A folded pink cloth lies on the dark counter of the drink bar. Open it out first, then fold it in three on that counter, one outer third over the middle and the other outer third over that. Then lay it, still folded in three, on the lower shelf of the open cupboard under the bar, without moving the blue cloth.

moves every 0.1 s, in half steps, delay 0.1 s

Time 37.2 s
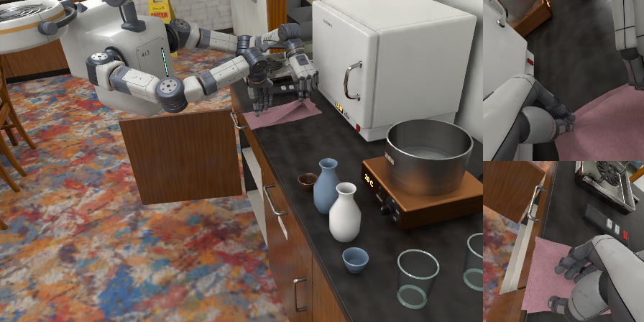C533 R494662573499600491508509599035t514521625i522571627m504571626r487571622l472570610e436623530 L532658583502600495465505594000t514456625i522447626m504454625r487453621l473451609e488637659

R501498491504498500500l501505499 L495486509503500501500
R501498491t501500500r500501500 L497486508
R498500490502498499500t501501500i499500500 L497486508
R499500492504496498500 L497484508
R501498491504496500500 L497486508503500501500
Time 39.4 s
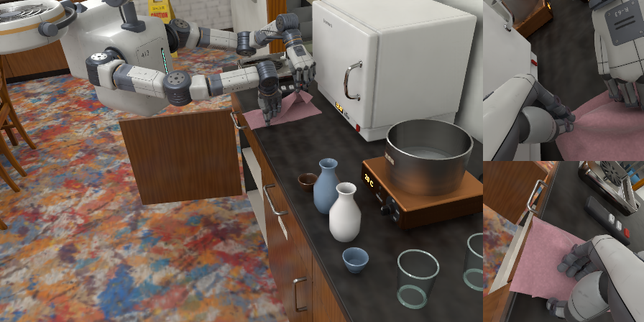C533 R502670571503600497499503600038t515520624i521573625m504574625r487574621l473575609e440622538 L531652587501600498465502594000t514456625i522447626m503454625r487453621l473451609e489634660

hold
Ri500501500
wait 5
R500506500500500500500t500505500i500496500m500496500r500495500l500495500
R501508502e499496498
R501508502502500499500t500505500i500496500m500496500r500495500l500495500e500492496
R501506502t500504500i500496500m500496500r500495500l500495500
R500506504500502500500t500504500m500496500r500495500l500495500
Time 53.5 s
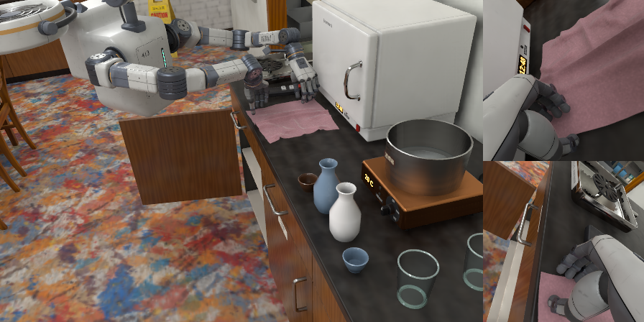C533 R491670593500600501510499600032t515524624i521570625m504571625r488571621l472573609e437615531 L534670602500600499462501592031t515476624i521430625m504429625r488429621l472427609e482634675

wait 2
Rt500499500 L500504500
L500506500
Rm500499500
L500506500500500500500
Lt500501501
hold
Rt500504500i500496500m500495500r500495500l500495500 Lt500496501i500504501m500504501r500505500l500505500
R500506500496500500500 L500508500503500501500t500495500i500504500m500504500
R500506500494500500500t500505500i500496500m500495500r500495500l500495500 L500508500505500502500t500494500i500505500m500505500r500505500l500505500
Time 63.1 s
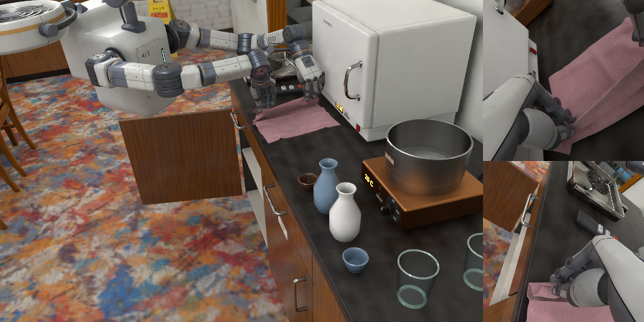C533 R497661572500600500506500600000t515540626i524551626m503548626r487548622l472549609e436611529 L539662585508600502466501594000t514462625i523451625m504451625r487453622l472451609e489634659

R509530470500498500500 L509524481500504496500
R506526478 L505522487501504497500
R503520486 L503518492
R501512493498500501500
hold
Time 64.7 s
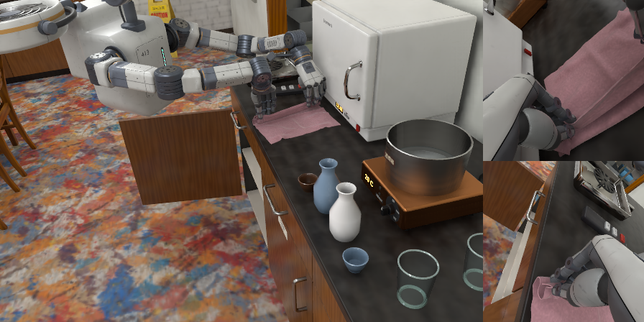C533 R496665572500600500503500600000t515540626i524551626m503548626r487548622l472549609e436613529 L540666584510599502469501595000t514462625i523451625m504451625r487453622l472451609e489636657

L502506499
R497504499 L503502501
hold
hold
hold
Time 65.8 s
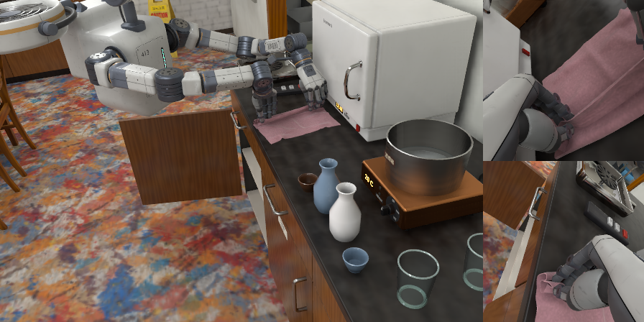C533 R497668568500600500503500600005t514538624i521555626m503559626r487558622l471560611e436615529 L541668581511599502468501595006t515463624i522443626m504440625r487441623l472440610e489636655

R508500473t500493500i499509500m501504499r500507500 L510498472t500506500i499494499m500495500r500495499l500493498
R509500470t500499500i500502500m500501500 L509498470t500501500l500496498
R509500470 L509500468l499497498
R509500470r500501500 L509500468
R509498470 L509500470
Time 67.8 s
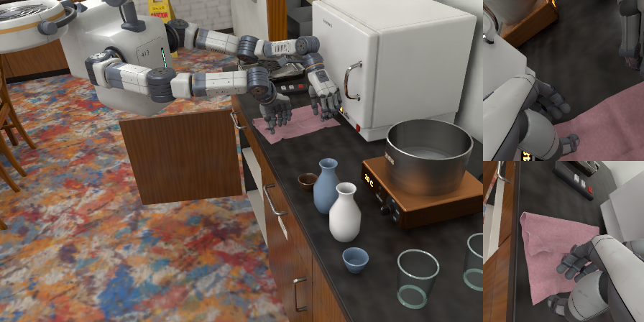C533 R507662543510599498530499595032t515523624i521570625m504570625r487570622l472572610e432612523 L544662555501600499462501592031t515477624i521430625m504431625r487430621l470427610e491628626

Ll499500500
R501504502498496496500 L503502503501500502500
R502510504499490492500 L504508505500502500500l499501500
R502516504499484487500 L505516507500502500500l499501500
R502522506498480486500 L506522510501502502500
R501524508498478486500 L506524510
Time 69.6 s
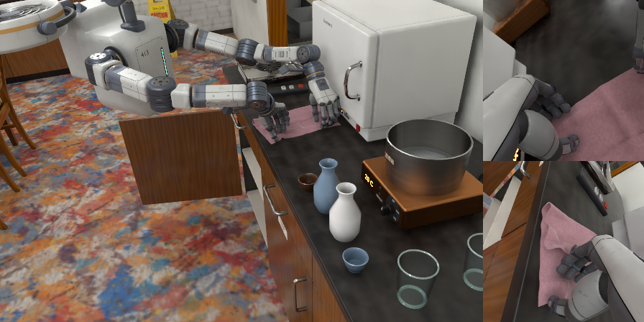C533 R507670545526596501509497600031t515524624i521569625m504569625r488570622l472571610e431619523 L545669557502600499466501594031t515477624i521431625m504431625r487430621l474429609e491631627

R503510501t500504500i500496500m500495500r500495500l500494500 L499508507500498500500t500495500i500505500m500505500r500504500l499506500
R503510501496502502500t500504500m500495500r500495500l500494500 L499508507t500495500i500505500r500504500l499506500
R501510502t500504500i500497501m500495500r500495500l500494500 L499508507i500505500m500505500r500504500l500506500
R501510502t500504500i500497501m500495500r500495500l500494500 L498508505503500501500t499495500i500505500m500505500r500504500l500506500
R503510501t500504500i500497501m500495500r500495500l500494500 L498508505t499495500i500505500m500505500r500504500l500506500
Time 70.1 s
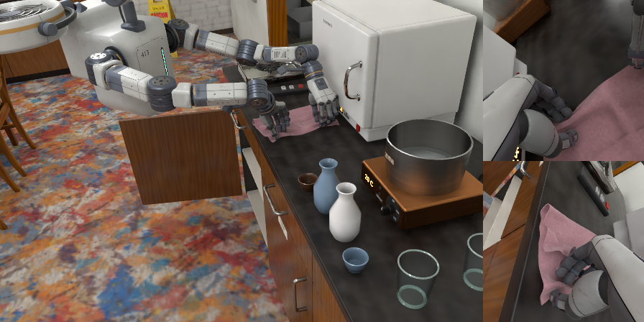C533 R508670547526597499509498600016t515531624i521563625m504560625r488561622l472561610e431618523 L544669558504600500465502594016t516470624i521439625m504438625r487437621l472439609e491632629

R503510501t500504500i500496500m500495500r500495500l500494500 L499508507t499495500i500505500m500505500r500504500l500506500
R503510501t500504500i500496500m500495500r500494500l500494499 L497508508t500495500i500506500m500505500r500504500l500506500
R501510502t500504500i500496500m500495500r500494500l500494499 L497508508t500495500i500506500m500505500r500504500l500506500
R501510502t500504500i500496500m500494500r500494500l501495500 Lt500495500i500506500m500505500r500504500l500505500
Rt500505500i500496501m500494500r500494500 L498508505t500494500i500506499m500505500r500504500
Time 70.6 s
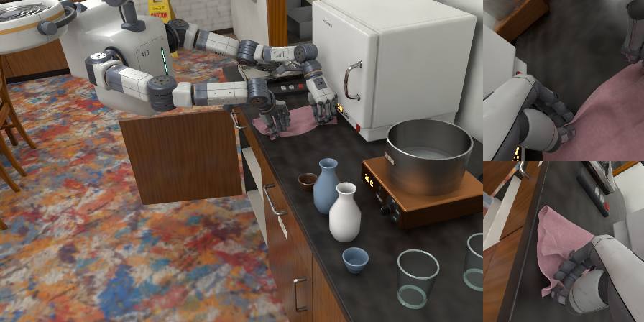C533 R508670548526597499509499600004t515536624i521557625m504553626r487553622l472552609e431618523 L544669559504600500465501594002t515463625i521446626m504446625r487443621l472448610e491633631

R501508497t500505500i500496501m500495500 L498506505t500494500i500506498m500505500r500504500
R501502497t500506500i500495500 L500500504t500493500i500504499m500505500r500505500
R499480503t500508499i500493498 L499478507t501489496i499508497m501503498r500507500
R499458507t500509499 L498456510t502481493i499512496m501505497
R499464507t501510496i500493497m501495497 L497462508t502474490i498516494m501508496
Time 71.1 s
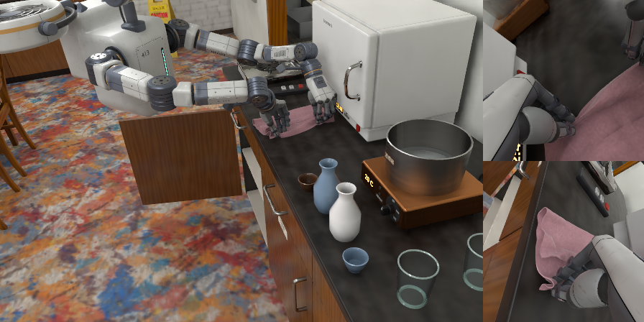C533 R508669549526597498509499600000t515539626i521553626m503549627r487547622l473549610e431617522 L544668560504600501465500594000t515461626i521448626m504450627r487450622l473451610e491632632

R499488503t502517493i499489496m501493496 L499486503
Rt503523490i498486494m501492495
Ri498487495
hold
Rt503523491
hold
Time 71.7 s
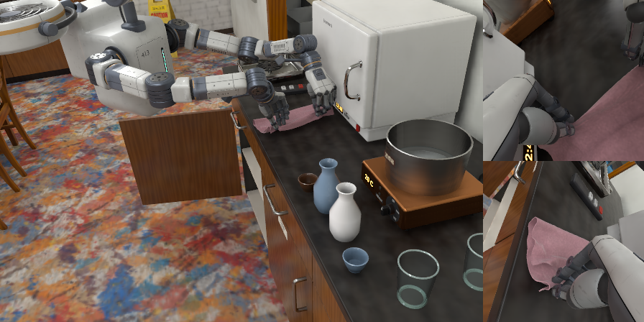C533 R508664549526597498510499600000t514539625i522551626m503548626r487547622l473549610e431615522 L543663561503600501465500594000t514461626i520448626m504451626r487453621l473451610e492631633

R498500501 L499500503
R497494508502496504500 L498496510
R493488516501492508500 L495492519499498503500e504498524
R492486527501490513500 L491488530500498504500
R488486533502488514500 L487488538500500504500
R487494536501486513500 L485498543500500504500
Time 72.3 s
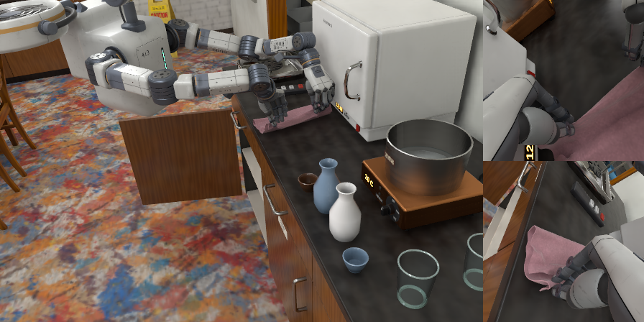C533 R506662553520598500505499600000t514539625i522551626m503548626r487547622l473549610e433614525 L542661565502600501465500593000t514461626i520448626m504451626r487453621l473451610e492631637

R487506536500486511500e517494525 L485508543
R488518533499488509500 L487516538501498502500
R489522526500490504500 L491520530
R492522518499492503500 L494520522
R495518513499494503500 L497516514
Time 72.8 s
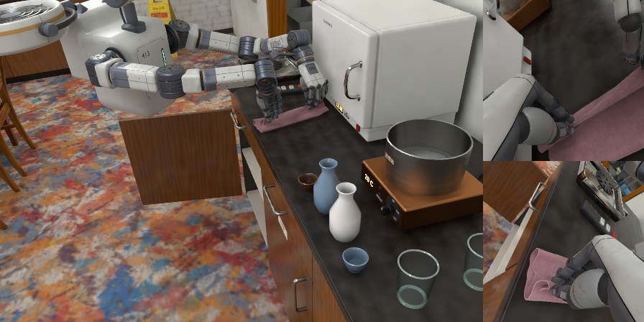C533 R502664562511599502493499600000t514539625i522551626m503549626r487547622l473549610e437614531 L538664575500600500464500593000t514461626i520448626m504451626r487453621l472451610e491635648

L499508507
hold
hold
hold
R499500503t502518493i499491497m501496498r500503500l499503500 L499502503t503479493i500511496m501504498r500496501l499497500
R497500508t501500498i500507500m500511500r499515502l495514502 L499502507t501498498i502495500m500489500r500488502l497487502
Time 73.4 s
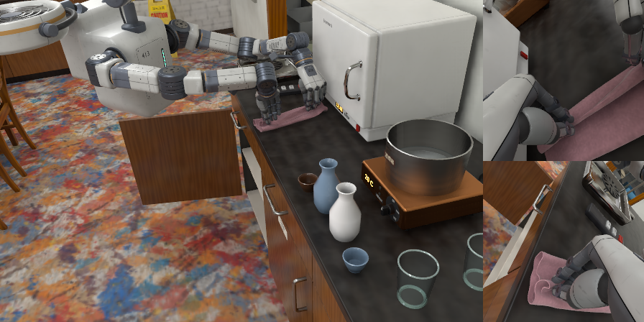C533 R502666564510599502490499600000t514539625i522551626m503549626r487547622l473549610e438615532 L538666577499600500464499593000t514461626i520448626m504451626r487453621l472451610e490636651

R494500511t501479500i499522501m500529502r499533502l498529501 L496500512t501520499i502478501m500474500r499472502l498473502
R493500516t501471500i500529500m501529501r499531500l500529500 L495500515t501528499i501471500m500472500r499472500l500471500
R494500522t500472500i499522499m501519499r501521498 L491500521500500500500t500528498i500473498m500480499r501480499l501480499
R493500525t500486499i499514498m501511497l502510498 L491500525t500515499m500488499r501491498l502491498
R490498528i499505499m500505498r501503499l502505499 L490498528t500505499r501493499l502494498
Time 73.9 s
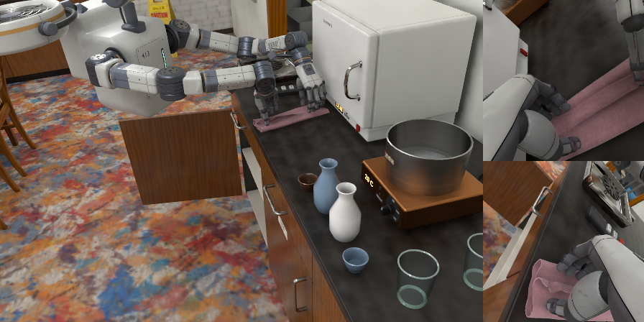C533 R500667567510599502490499600047t515515625i522577626m504577627r486580623l471580610e437615531 L536666581500600500464499593046t515484625i521423626m504423626r487424623l471421611e489636655

R488498529i500503500 L490498528i500499500l501496499
R489498531 L490498528500500500500m500499500
R491498530 L490498528r500499500
R489498531t500501500 L491498530
R488498529 L489498531
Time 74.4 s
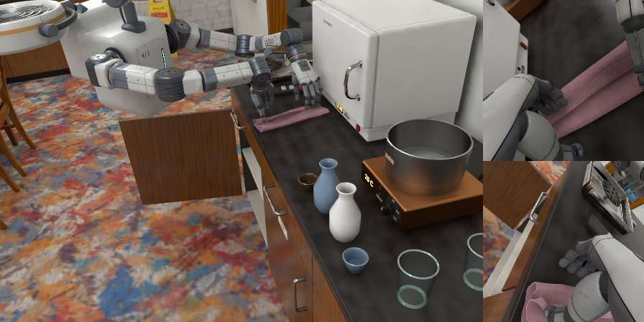C533 R497666575510599501490500600057t515511624i521582626m504582625r487583622l473585609e436615529 L534666589500600500463500593056t515489624i521418625m504418625r488417622l472415609e487637663

R490496528 L490498528e490488532
R491492525 L491494525
R491484521 L493486520502500499500
R495474513 L494480511
R499470498e500478500 L497476497500500500500e501494502
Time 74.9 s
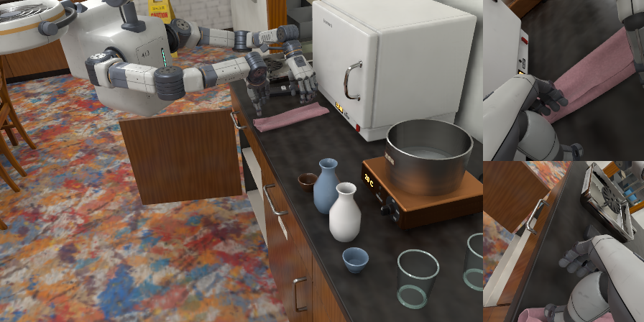C533 R494664582510599501490500600056t515512624i521582626m504582625r487583622l473585609e436613529 L531664596500600500463500593056t515489624i521418625m504418625r488417622l472415609e484634670

R504474483501500502500 L497478482e508498484
R509486464500500506500 L497486460
R511496448499500507500 L497494445500498500500
R512504441497500508500 L496500437
R513506443497500508500 L494500438498498501500
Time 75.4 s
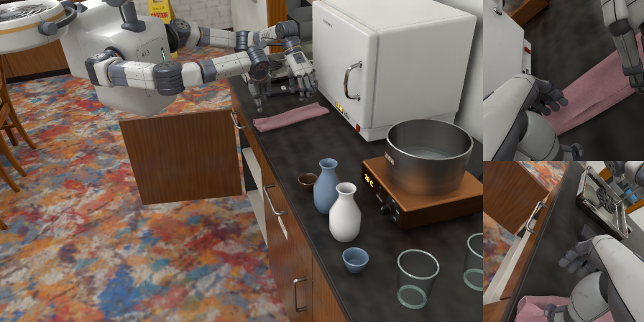C533 R496659576507600501490499600056t515512624i521582626m504582625r487583622l473585609e436610529 L530659589500600500463500593056t515489624i521418625m504418625r488417622l472415609e487634664

R510504455499500507500 L496500450
R507504465 L497500462
R503502481499500503500 L499498481
hold
hold
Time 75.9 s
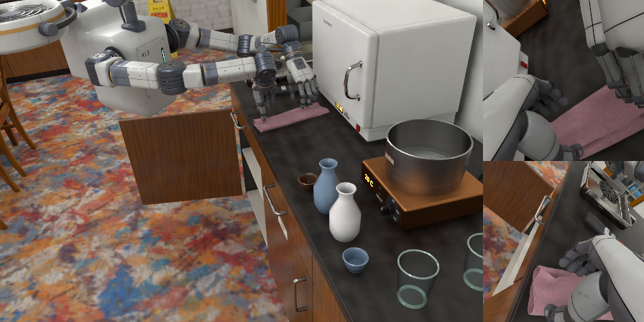C533 R498660564502600500490500600056t515512624i521582626m504582625r487583622l473585609e438611533 L529659577500600500462500593056t515489624i521418625m504418625r488417622l472415609e490635655

hold
R502520499 L499520498
R501540497 L498540496
R499544498 L497546497
R499538498 L497538497
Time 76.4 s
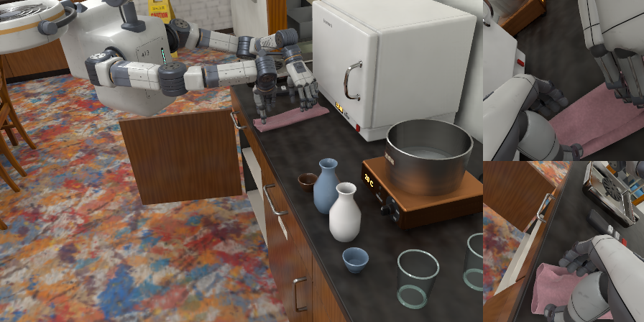C533 R498664564502600500490500600056t515512624i521582626m504582625r487583622l473585609e438613533 L529663577500600500462500593056t515489624i521418625m504418625r488417622l472415609e489637655

R499528498 L499526498
R500518500 L500518500
R500508500 L500508500
hold
hold
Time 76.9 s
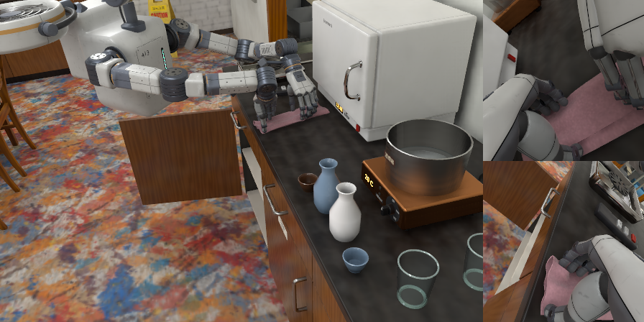C533 R498670564502600500490500600056t515511624i521582626m504582625r487583622l473585609e438617534 L529669576500600499462501593056t515489624i521418625m504418625r488417622l472415609e488639656

R497488497498504501500t500512500i500488500m500488500r500488500l500489500 L501492502502494499500t500494500i500505500m500505500r500505500l500504500
R492470492499508503500e486480476 L503478503502488499500
R485454485501512502500t500507500i500492500m500492500r500492500l500494500e480468461 L505462502500480500500i500505500m500505500r500505500l500504500e504492498
R477448475503514501500t500507499i500497499r500495500l500495500 L505456502501474502500t500496500m500501500r500506500l500506500e510480498
R463454457503516501500t501513497i500494498m500498499r500495500l500495500 L508468503503466501500t500489499i500506500m500503500r500506500l500506500e507484497
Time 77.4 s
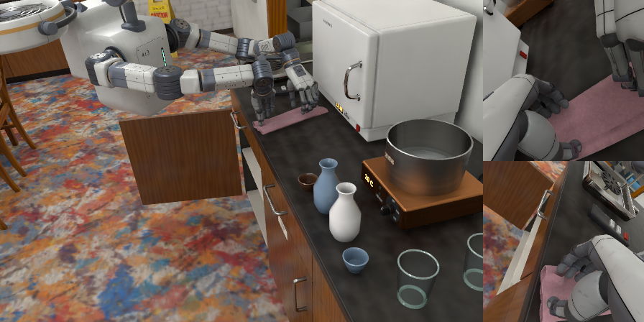C533 R495663562501600500497500600035t515522624i521572626m504571625r487572622l473575610e436613528 L529664576500600499452501588046t515484624i521423626m504423625r488422622l472420609e488638656

R451464440501518502500t500502500i500498500m500498500r500498500l500497500 L510482504502460499500t500501500i500501500m501500500r500501500l500502500
R442472429501520502500t500500501i500498500r500496500l500495500 L510494502500458500500t500502500m500501500r500498500l500498500
R439476421500520500500t500504500i500495500m500496500r500501500l500501500 L510498504500456500500
R436478418500520500500t500501500i500499500m500499500e419486440 L511498506500454500500r500498500
R436480418501520502500t500497500i500502500e415486451 L511498506500454500500
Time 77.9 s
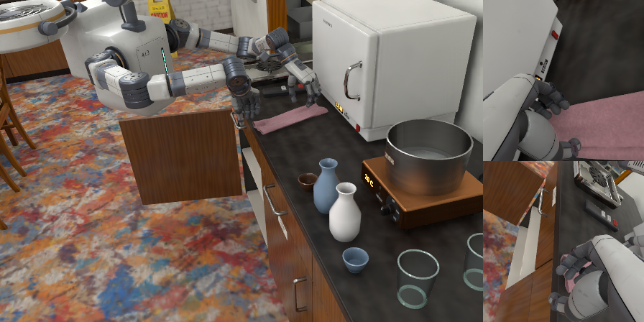C533 R481654543501600500515500599023t515529624i521566625m504568625r487568622l473570610e418608509 L532660578500600500422500563043t515483624i521424626m504424625r488424622l473422609e489636654

R436478418501520502500i500504501e419488460 L513500505501452502500
R439478419500518500500 L510500504501454502500
R438480418500520500500 L510500504502454499500
R436478418501520502500 L510500504502454499500
R436478418501520502500 L511500506501454502500
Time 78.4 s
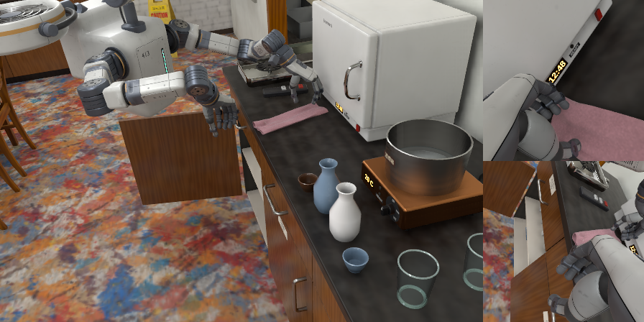C533 R464649520501600500534499594030t515524624i521570626m504569625r487569622l473572610e395606498 L535660579500600500403500523044t515483624i521424626m504424625r487423622l473422609e490637647

R439480419498520501500e436490492 L511500506500454500500
R439480419498518501500 L510500504502454499500
R441480425501518502500 L510500504503458501500
R451484438501516502500 L510500502500466500500
R464488454498510501500 L505500502500474500500
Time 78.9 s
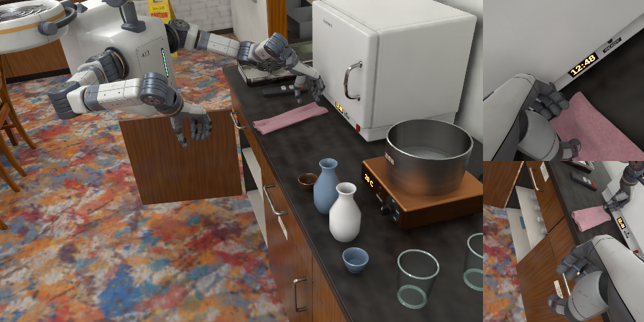C533 R447643499500600501551499586030t515524624i521569626m504569625r487569622l473572610e377605496 L538659581500600500402500481044t515483624i521424626m504424625r487423622l473422609e491636638

R481492475498506501500 L503500503500486500500
hold
hold
hold
hold
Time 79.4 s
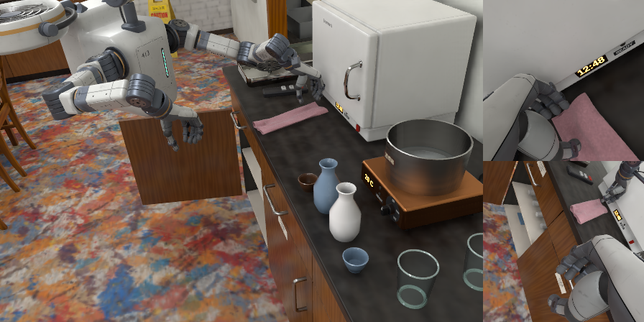C533 R443641494500600500554500584030t515524624i521569626m504569625r487569622l473572610e374605496 L539659581500600499404500472044t515483624i521424626m504424625r487423622l473422609e491635635

hold
L506522500502494499500
L513540499502490499500
L513546499502490499500
L512542502501492497500m500497500
L509534505
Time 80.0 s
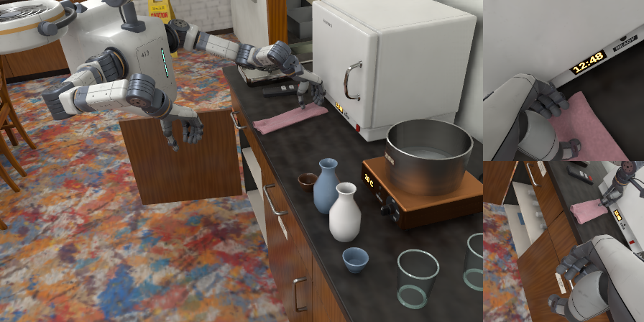C533 R443641494500600500554500584030t515524624i521569626m504569625r487569622l473572610e374605496 L540665580501600501406501467042t515483624i521424626m504427625r487423622l473422609e489638633

L503520503m500495500
L501512502499500503500i500499500
R502502499 Lm501495501
Li500499500
hold
Lt500495500i500504500m500502501r500505500l500504500
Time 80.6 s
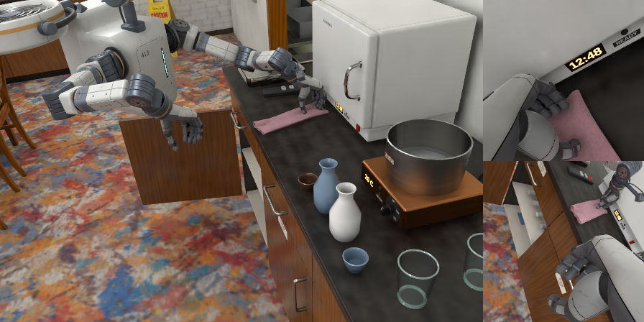C533 R443642494500600500554500584030t515524624i521569626m504569625r487569622l473572610e374605496 L541669580503600500406503465043t515483624i521424625m504425625r487423622l473422609e489639633

L501510502m500503500
L501508502m500504500r500505500l500504500
Lt500496500i500504500m500504500r500505500l500504500
Lt500496500i500504500m500504500r500505500l500504500
L497508499i500504500m500504500r500505500l500505500
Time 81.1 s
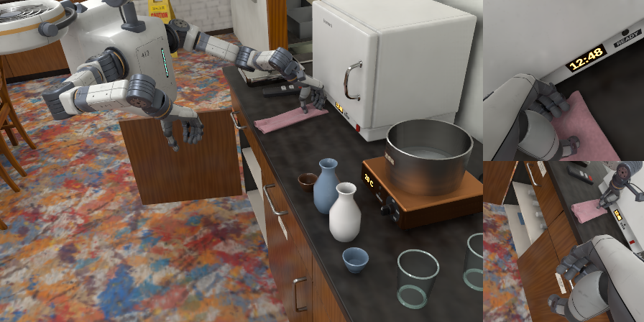C533 R444642494500600500554500584030t515524624i521569626m504569625r487569622l473572610e374605496 L542669581503600500406502465035t515479624i521427625m504429625r488430622l473427609e489639633

L496508500t500496500i500504500m500504500r500505500l500505500
Lt500496500i500504500m500504500r500505500l500505500
Lt500496500i500504500m500504500r500505500l500505500
L497508499t500496500i500504500m500504500r500505500l500505500
Lt500496500i500504500m500504500r500505500l500506500
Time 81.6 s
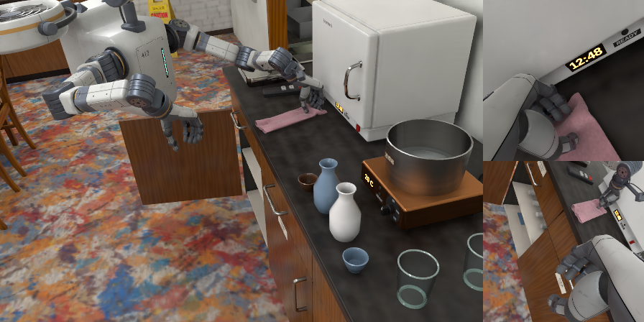C533 R444642494500600500554500584030t515524624i521569626m504569625r487569622l473572610e374605496 L541669581502600500406502465025t515474624i521432625m504435625r488438622l473435609e489639633

L496508500t500495500i500504500m500504500r500505500l500506500
Lt500495500i500499500m500504500r500505500l500506500
Lt500495500m500504500r500506500l500506500
L497508499t500495500m500504500r500506500l500506500
Lt500495500m500504501r500506500l500506500
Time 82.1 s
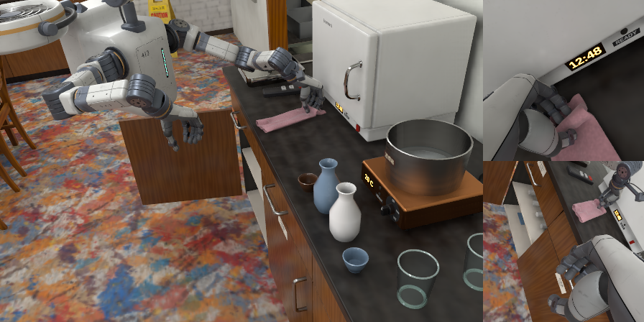C533 R444642494500600500554500584030t515524624i521569626m504569625r487569622l473572610e374605496 L541669580502600500406502465016t515468625i521434625m504441625r487446622l473444610e489639633

L497508499t500494500m500504501r500506500l500506500
Lt500494500m500505500
L496508500t500494500m500500499
L496506500t500493499e502496504
L496502500t500492499
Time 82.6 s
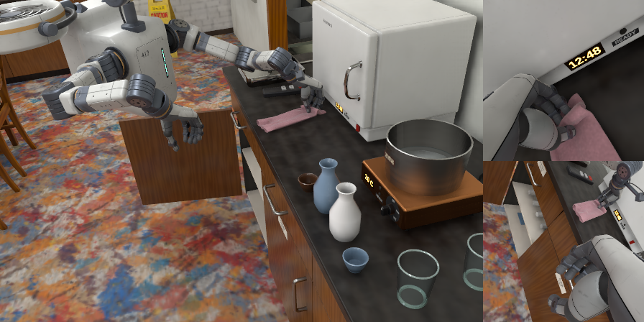C533 R444642494500600500554500584030t515524624i521569626m504569625r487569622l473572610e374605496 L541669580502600500406502465010t515463625i521433625m504443626r487452622l473450610e489639633

L492482497501502502500t500492499
L487460495501504502500
L486452493500506500500t500496500m500499500r500498500
L489458494t501493497i500504499m500502499r500490500l500490500
L492474497500502500500t502485493i500508498m500505498
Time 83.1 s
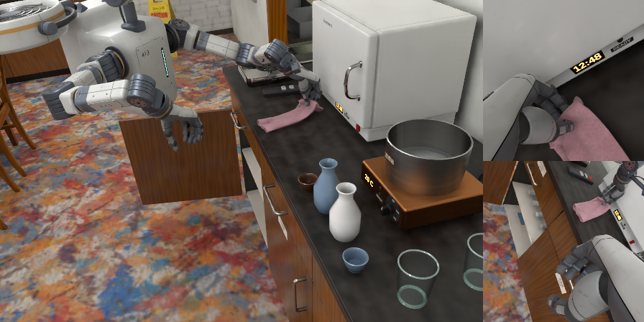C533 R444642494500600500554500584030t515524624i521569626m504569625r487569622l473572610e374605496 L538661579502600500405502468004t515455625i521432625m504441625r487452622l473450610e490636633

Lt502478490i500513497m500509497r500494500l500493500
Lt501481492
hold
hold
hold
R500498500
